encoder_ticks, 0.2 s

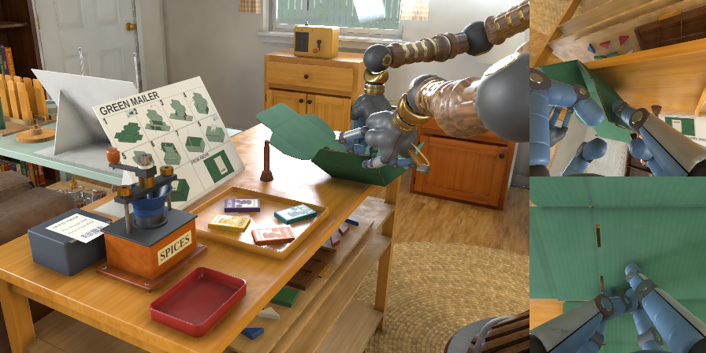R joints 42 64 -99 103 61 -88 15, 626 -129 31, 2 0 -100, 67 74 1, 0, tips 0 26 160, 29 1 189, -1 33 189, -31 8 190. L joints 79 73 -125 138 26 -47 12, 530 175 103, 53 -41 -74, -21 79 -58, 17, tips 0 2 180, 34 0 132, 0 -34 132, -34 0 132. Torso joints 353. Base. Camera 165 1340 537, 46 -81 -37, -87 -50 0
2531,2771,923,3219,2745,1050,2224,0,0,26,160,29,1,189,-1,33,189,-31,8,190,2951,2879,628,3620,2340,1516,2187,17,0,2,180,34,0,132,0,-34,132,-34,0,132,353,0,0,2048

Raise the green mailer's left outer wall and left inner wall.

2529,2764,918,3204,2749,1057,2214,0,0,27,160,39,9,190,-2,33,189,-34,4,190,2902,2872,673,3642,2353,1456,2219,14,0,0,178,34,0,133,0,-35,133,-35,0,132,352,0,0,2048
